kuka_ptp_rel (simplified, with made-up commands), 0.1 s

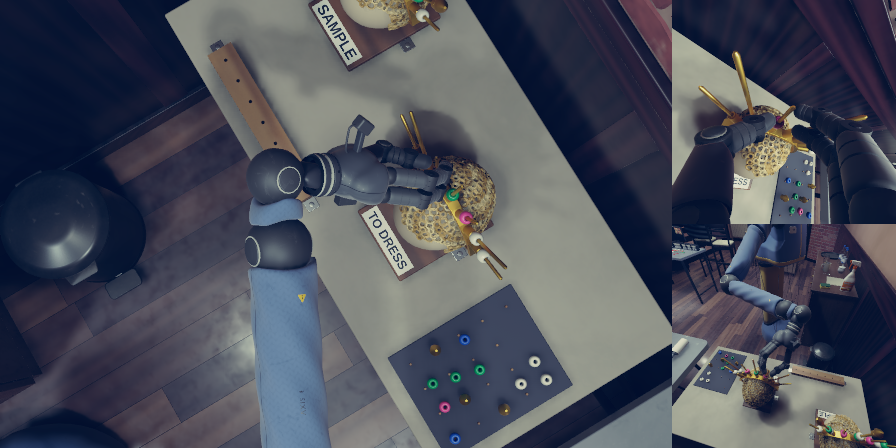R joints 22 56 -17 88 13 -94 114, 772 -885 276, 11 -83 -55, -61 -50 62, 22, tips 0 -23 176, 15 22 178, -15 22 178. Torso joints 786. Base. Camera 575 -757 1520, 9 1 -100, -2 -100 -1

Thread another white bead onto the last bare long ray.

PTP_REL {A1 -1.66, A2 0.58, A3 0.89, A4 2.56, A5 0.53, A6 -1.28, A7 -0.13}
GRIP(20.1)
SET_thumb({thumb_x 0.0, thumb_y -2.2, thumb_z 1.0})
SET_index({index_x 0.0, index_y 1.0, index_z 0.5})
SET_middle({middle_x 0.0, middle_y 1.6, middle_z 0.3})
